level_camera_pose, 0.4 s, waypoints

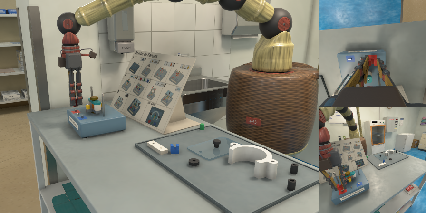R -327 291 1110, -1 100 -1, -50 0 87, 25. Camera 401, 0 28 96, 100 0 0
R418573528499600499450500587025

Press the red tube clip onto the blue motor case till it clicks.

R418577527498600499449500586013
